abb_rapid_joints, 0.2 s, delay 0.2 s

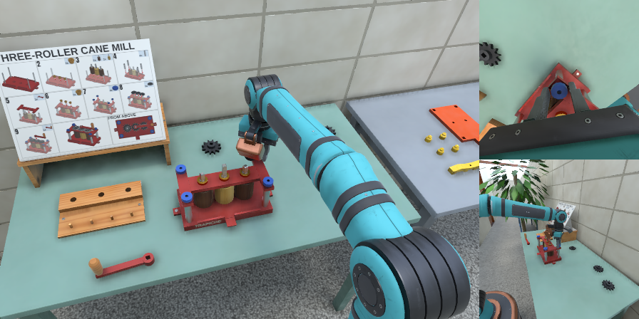R joints 23 3 99 0 78 -142, 634 -243 137, 0 0 -100, -88 -48 0, 37. Camera 127 289 869, 51 -47 -72, -65 -76 4
MoveAbsJ [23.0,2.7,99.1,0.1,78.0,-141.8], vmax, fine, tool0;
g_MoveTo 37.1;

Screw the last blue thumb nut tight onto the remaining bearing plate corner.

MoveAbsJ [23.0,2.8,99.0,0.2,78.1,-155.6], vmax, fine, tool0;
g_MoveTo 0.1;
